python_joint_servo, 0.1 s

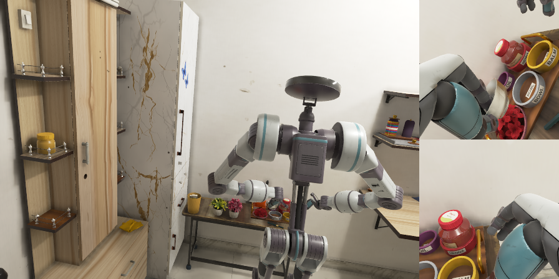R joints 48 48 -70 85 -7 -19 124, 700 -217 640, 24 60 -77, 93 -36 1, 87, tips 21 5 153, 30 111 154, 6 112 154. L joints 46 30 -75 102 -20 -68 52, 613 34 677, 36 33 -87, -88 42 -21, 0, tips 22 -47 152, 29 -65 154, 6 -68 154. Torso joints 514. Base. Camera -1271 289 1629, 96 13 -26, 15 -98 8
right.servo_j([0.835, 0.831, -1.217, 1.477, -0.120, -0.332, 2.159])
right.gripper.move(0.087)
right.move_thumb(0.021, 0.005, 0.153)
right.move_index(0.030, 0.111, 0.154)
right.move_middle(0.006, 0.112, 0.154)
left.servo_j([0.810, 0.527, -1.309, 1.774, -0.355, -1.188, 0.908])
left.gripper.move(0.000)
left.move_thumb(0.022, -0.047, 0.152)
left.move_index(0.029, -0.065, 0.154)
left.move_middle(0.006, -0.068, 0.154)
torso.move(0.514)
base.move(0.000, 0.000, 0.000)

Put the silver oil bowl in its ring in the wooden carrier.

right.servo_j([0.879, 0.892, -1.271, 1.431, -0.093, -0.165, 2.157])
right.move_thumb(0.021, 0.004, 0.153)
right.move_index(0.030, 0.111, 0.155)
left.servo_j([0.833, 0.442, -1.308, 1.660, -0.382, -1.146, 0.916])
left.move_thumb(0.025, -0.064, 0.146)
left.move_index(0.029, -0.052, 0.148)
left.move_middle(0.006, -0.063, 0.151)
